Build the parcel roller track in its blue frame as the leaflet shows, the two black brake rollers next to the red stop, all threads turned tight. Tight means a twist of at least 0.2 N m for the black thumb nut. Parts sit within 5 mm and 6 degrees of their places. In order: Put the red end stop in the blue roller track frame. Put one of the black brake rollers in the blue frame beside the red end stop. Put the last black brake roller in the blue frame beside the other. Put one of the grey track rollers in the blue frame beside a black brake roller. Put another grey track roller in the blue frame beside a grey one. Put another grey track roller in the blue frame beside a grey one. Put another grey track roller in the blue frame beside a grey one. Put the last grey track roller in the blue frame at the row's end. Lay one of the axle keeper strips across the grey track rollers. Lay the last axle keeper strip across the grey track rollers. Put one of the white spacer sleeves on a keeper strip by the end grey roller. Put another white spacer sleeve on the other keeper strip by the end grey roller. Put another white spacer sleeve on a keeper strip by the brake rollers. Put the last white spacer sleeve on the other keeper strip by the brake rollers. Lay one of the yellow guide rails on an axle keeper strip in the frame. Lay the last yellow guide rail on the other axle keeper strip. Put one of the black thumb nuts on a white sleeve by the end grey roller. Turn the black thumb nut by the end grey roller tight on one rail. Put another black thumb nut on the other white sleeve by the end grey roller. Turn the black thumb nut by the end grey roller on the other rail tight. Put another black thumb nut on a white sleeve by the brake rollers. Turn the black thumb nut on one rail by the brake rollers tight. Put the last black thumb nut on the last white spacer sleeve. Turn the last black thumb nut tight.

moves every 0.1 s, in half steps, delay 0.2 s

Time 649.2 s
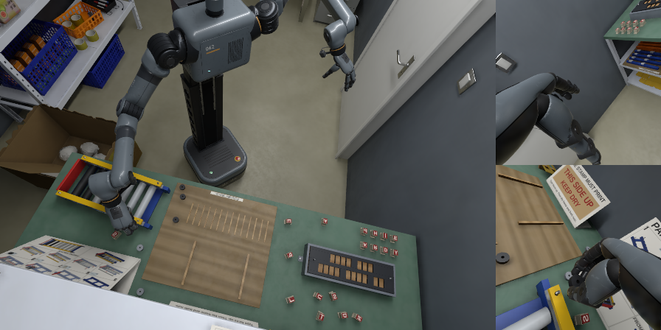C565 R409759303501600501534500406019t517529623i525563625m506564624r486543557e399725413 L626715457500600500417500555096t517513622i529394623m506393625r482393621e575649554

R502500508500470500500
R502502510500464500500
R502500510500462500500
R502498510500462500500
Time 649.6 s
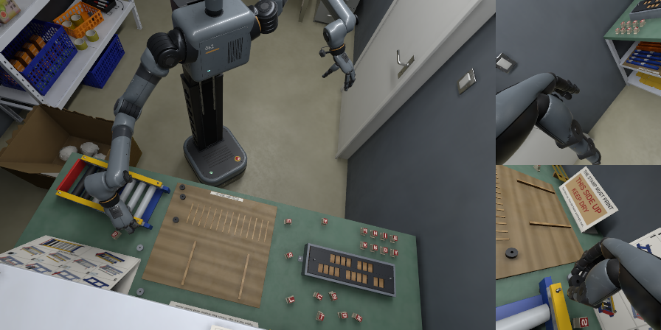C565 R409759304501600500548500412019t517529623i525563625m506564624r486543557e398723412 L626715458500600500417500555096t517513622i529394623m506393625r482393621e575649554

R502500510500462498500
R502500510501464498500
R502502508502466500500
R501514506500476500500
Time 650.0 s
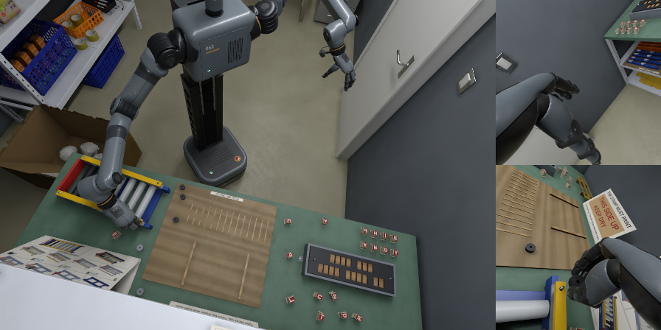C565 R409759306500600500571500430019t517529623i525563625m506564624r486543557e396720409 L626715458500600500417500555096t517513622i529394623m506393625r482393621e575649554

R501524504500488500500
R500518502
R500506500500498500500
R500502502
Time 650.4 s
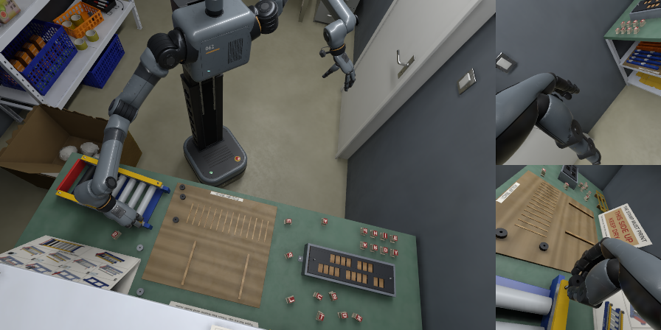C565 R410762308501600500583500444019t517529623i525563625m506564624r486543557e396718407 L626715458500600500417500555096t517513622i529394623m506393625r482393621e575649554

hold
hold
hold
hold
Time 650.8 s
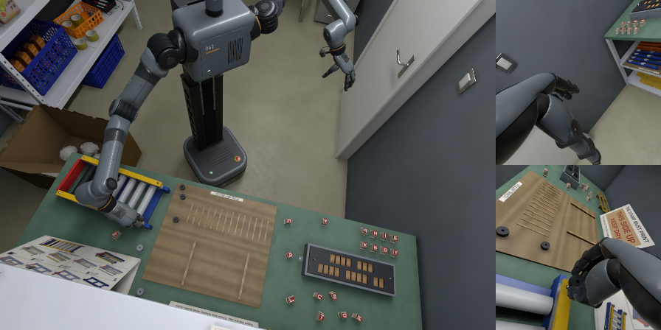C565 R410763308501600500583500444019t517529623i525563625m506564624r486543557e396718406 L626715458500600500417500555096t517513622i529394623m506393625r482393621e575649554

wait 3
R498508500502500500500
R498516499503500497500
R500520498
R500520500
R500514500
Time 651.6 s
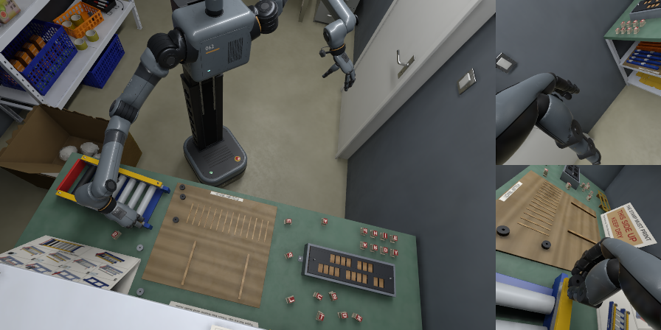C565 R410765308502600502583500444019t517529623i525563625m506564624r486543557e397718406 L626715458500600500417500555096t517513622i529394623m506393625r482393621e575649554

hold
hold
hold
Rt500506499i500496499m500498500
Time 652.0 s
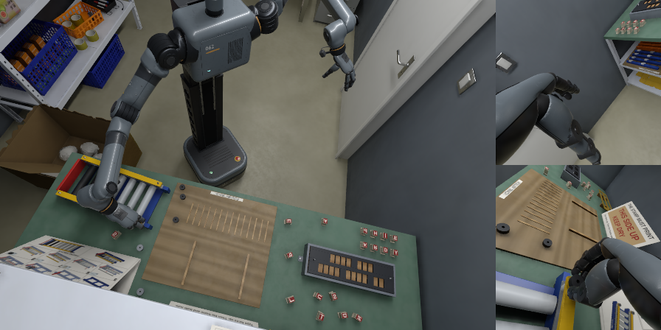C565 R410768308502600502583499444019t517529623i525564625m506565624r486543557e398719405 L626715458500600500417500555096t517513622i529394623m506393625r482393621e575649554

Rt500502500i500499500m500499500
Rt500499500i500501500m500501500
Rt500499500i500501500
Rt500498500i500502500m500502500
Rt500497500i500502500m500503500
Rt500494500i501507500m500506500r500499501
Rt500496500r500499505
Rm500503500r500497507
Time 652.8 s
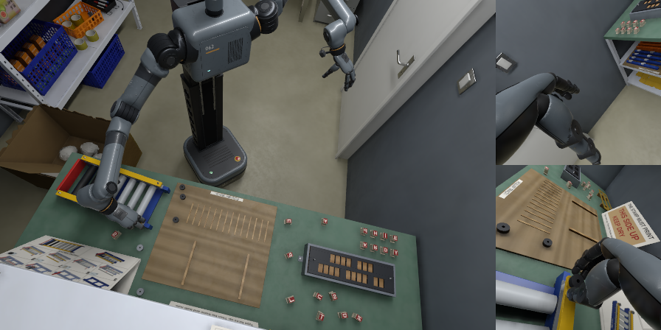C565 R410768308502600502583500444025t516526624i525567625m506568625r486543557e398719405 L626715458500600500417500555096t517513622i529394623m506393625r482393621e575649554

Ri500501500r500498507
R501500504r500499505
R508500515499500502500
R511502528497500503500
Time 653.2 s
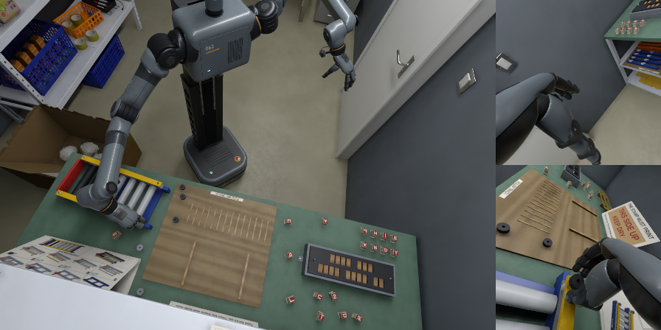C565 R410768308502600502583500444033t516522624i526572625m506572625r487540564e398719405 L626715458500600500417500555096t517513622i529394623m506393625r482393621e575649554

R501502539497500503500r500500501
R490502535
R485500506
R484500475m500497499
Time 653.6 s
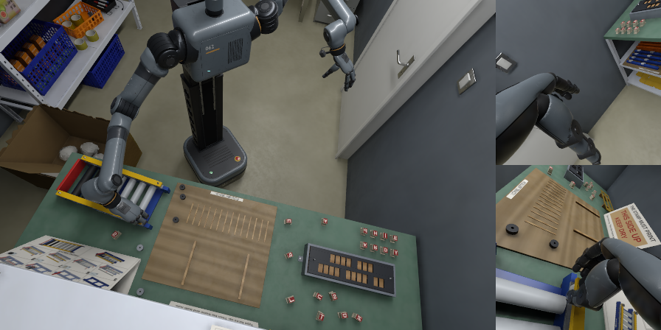C565 R411768314500600500583500444034t516522624i526572625m506573625r487540566e396721412 L626715458500600500417500555096t517513622i529394623m506393625r482393621e575649554

R480502460m500495499
R474502459m500493498
R467502465m500492498
R466500469i500498499
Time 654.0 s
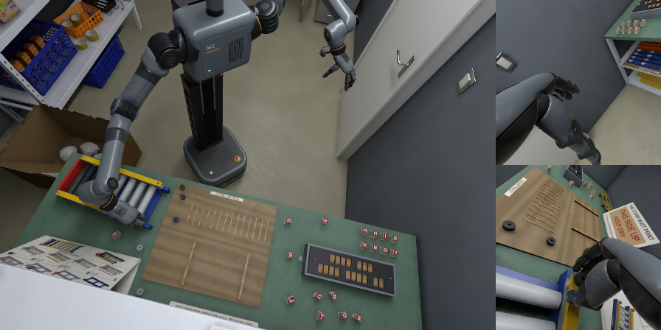C565 R408768309500600500583500445035t516522624i526572625m506575625r487540567e396720409 L626715458500600500416500555096t517513622i529394623m506393625r482393621e575649554

R506500472i499494499m500500501 L498498500
R552498475i499492499m500502501 L498500500
R553498498i500496499
R530498524i500500499
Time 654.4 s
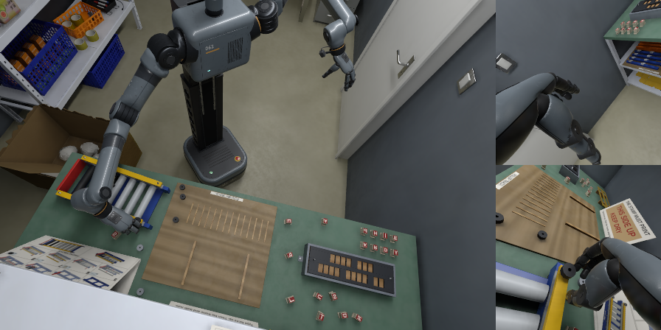C565 R407768303500600500583500444032t516522624i526572625m506570624r487540567e399716401 L625714457500600500417500555096t517513622i529394623m506393625r482393621e575649554

R525500535t502501500i500501500m500501500
R527500537t505504500 L499498506
R501500547t506507500i500501501
R469500551t504507499
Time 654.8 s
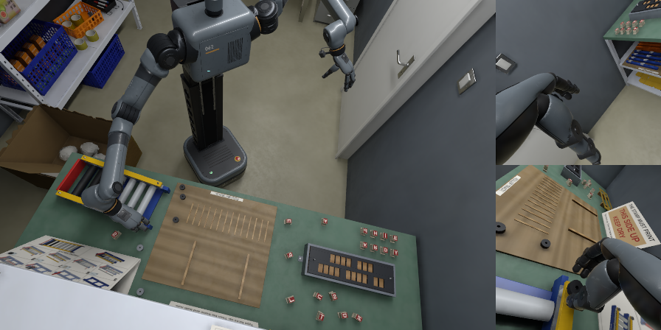C565 R413768307499600500583500444038t514517624i526571624m506571625r487540567e398719405 L625715457500600500417500555096t517513622i529394623m506393625r482393621e575649553

R463500519t500501500
R473500480 L497498497
R477502462
R472502460t499499500m500495499
